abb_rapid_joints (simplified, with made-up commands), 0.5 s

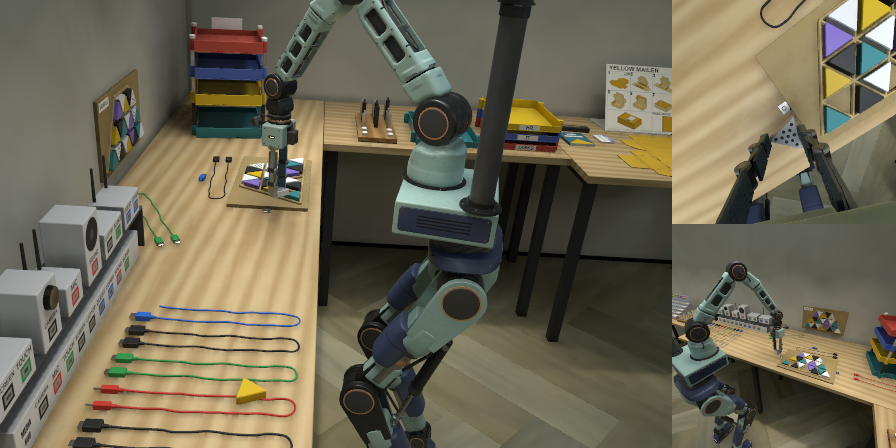R joints 19 38 -3 109 4 33 -18, 464 -170 93, 0 0 -100, -12 -99 0, 47. Torso joints 361. Base. Camera -25 1461 788, 17 -89 -43, -97 -22 7
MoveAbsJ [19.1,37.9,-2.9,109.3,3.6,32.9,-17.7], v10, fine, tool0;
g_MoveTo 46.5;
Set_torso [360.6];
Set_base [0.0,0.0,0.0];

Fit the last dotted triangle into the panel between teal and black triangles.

MoveAbsJ [29.0,45.2,-4.7,96.8,5.5,37.9,-21.1], v300, fine, tool0;
g_MoveTo 41.8;
